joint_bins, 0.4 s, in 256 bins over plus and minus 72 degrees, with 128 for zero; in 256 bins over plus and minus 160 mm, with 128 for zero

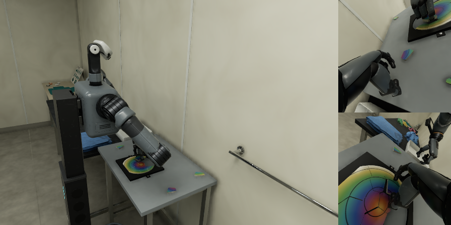R joints 31 44 -81 120 38 -43 -3, 317 40 32, -1 0 -100, 5 100 0, 22, tips 16 20 108, 26 71 109, 6 45 64, -14 43 58. L joints 65 88 -113 118 104 -5 -38, 423 299 48, 1 0 -100, -57 82 0, 19, tips 17 -22 107, 26 -71 109, 6 -44 75, -13 -40 66. Torso joints 805. Base. Camera -241 -1179 854, 51 79 -34, 85 -53 4

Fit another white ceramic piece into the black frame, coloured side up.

126 126 131 126 131 125 137 16 128 128 128 128 128 128 128 128 128 128 128 128 128 128 128 128 128 128 128 52 128 128 128 128 128 128 128 128 128 128 128 128 128 128 128 128
